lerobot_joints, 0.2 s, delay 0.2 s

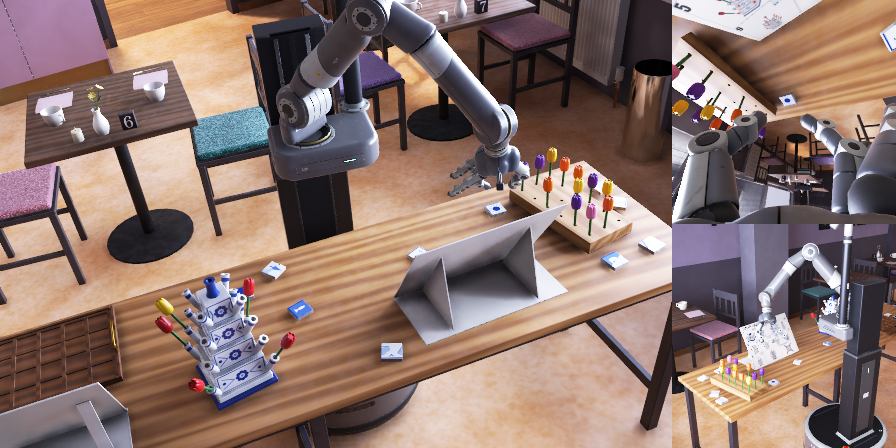R joints -39 35 17 108 10 51 131, 280 476 224, -37 22 -90, -36 -93 -8, 46, tips 0 -36 176, 30 125 156, 0 34 178, -30 119 162. Torso joints 815. Base. Camera 1730 -144 1296, -79 9 -60, 19 98 -10
{"j1.pos": -38.7, "j2.pos": 35.4, "j3.pos": 16.5, "j4.pos": 107.6, "j5.pos": 10.2, "j6.pos": 50.9, "j7.pos": 131.2, "grip.pos": 30, "thumb_x.pos": 0.0, "thumb_y.pos": -35.7, "thumb_z.pos": 175.9, "index_x.pos": 30.3, "index_y.pos": 125.1, "index_z.pos": 156.4, "middle_x.pos": 0.0, "middle_y.pos": 33.6, "middle_z.pos": 178.3, "ring_x.pos": -30.3, "ring_y.pos": 118.9, "ring_z.pos": 162.1, "t1.pos": 815.4, "forward.pos": 0.0, "left.pos": 0.0, "turn_left.pos": 0.0}

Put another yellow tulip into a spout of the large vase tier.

{"j1.pos": -46.5, "j2.pos": 45.9, "j3.pos": 16.1, "j4.pos": 91.7, "j5.pos": 8.7, "j6.pos": 55.1, "j7.pos": 140.4, "grip.pos": 30, "thumb_x.pos": 0.0, "thumb_y.pos": -35.9, "thumb_z.pos": 175.8, "index_x.pos": 30.3, "index_y.pos": 125.2, "index_z.pos": 156.3, "middle_x.pos": 0.0, "middle_y.pos": 33.7, "middle_z.pos": 178.2, "ring_x.pos": -30.3, "ring_y.pos": 124.4, "ring_z.pos": 156.5, "t1.pos": 815.5, "forward.pos": 0.0, "left.pos": 0.0, "turn_left.pos": 0.0}
